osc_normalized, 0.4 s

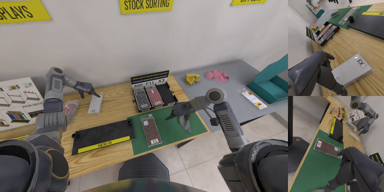R 339 -190 124, 0 0 -100, 0 100 0, 72, tips 15 -12 123, 15 105 124, 6 43 74, -10 40 66, -21 39 59. L 533 390 78, 0 0 -100, -9 100 0, 72, tips 15 12 123, 15 -106 124, 6 -43 74, -10 -40 66, -22 -39 60. Base. Head 0 53. Camera 108 0 655, 60 0 -80, 0 -100 0

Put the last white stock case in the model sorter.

[0.000, 0.000, 0.000, 0.000, 0.000, 0.000, -0.49, 0.000, 0.000, 0.000, 0.000, 0.000, 0.000, 0.000, 0.000, 0.000, 0.000, 0.000, 0.000, 0.000, 0.000, 0.000, -0.044, -0.051, -0.210, 0.000, 0.000, 0.000, -0.49, 0.000, 0.000, 0.000, 0.000, 0.000, 0.000, 0.000, 0.000, 0.000, 0.000, 0.000, 0.000, 0.000, 0.000, 0.000, 0.000, 0.000, 0.000, 0.000, 0.000]
